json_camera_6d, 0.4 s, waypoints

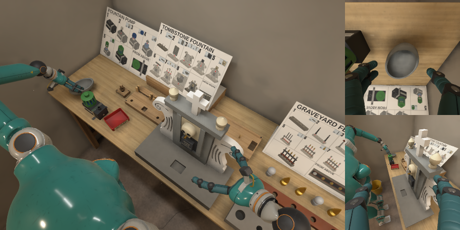R 128 149 662, -50 -35 79, 82 -48 31, 126, tips 0 -75 145, 12 74 147, -12 74 147. L -551 -171 1276, 29 19 94, -77 -54 35, 104, tips 0 61 146, 12 -60 146, -12 -61 146. Base. Camera 1063, 0 -55 -83
{"right": {"position": [0.128, 0.149, 0.662], "rotation": [-0.267, -0.806, -0.528, 0.822, -0.476, 0.312], "gripper": 0.126, "thumb": [0.000, -0.075, 0.145], "index": [0.012, 0.074, 0.147], "middle": [-0.012, 0.074, 0.147]}, "left": {"position": [-0.551, -0.171, 1.276], "rotation": [-0.572, 0.820, 0.017, -0.765, -0.541, 0.348], "gripper": 0.104, "thumb": [0.000, 0.061, 0.146], "index": [0.012, -0.060, 0.146], "middle": [-0.012, -0.061, 0.146]}, "base": [0.000, 0.000, 0.000]}

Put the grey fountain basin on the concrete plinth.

{"right": {"position": [0.128, 0.148, 0.663], "rotation": [-0.267, -0.810, -0.522, 0.819, -0.476, 0.320], "gripper": 0.126, "thumb": [0.000, -0.075, 0.145], "index": [0.012, 0.073, 0.146], "middle": [-0.012, 0.074, 0.147]}, "left": {"position": [-0.545, -0.157, 1.310], "rotation": [-0.577, 0.817, 0.010, -0.765, -0.545, 0.342], "gripper": 0.093, "thumb": [0.000, 0.058, 0.146], "index": [0.012, -0.052, 0.146], "middle": [-0.012, -0.052, 0.146]}, "base": [-0.001, 0.000, 0.001]}
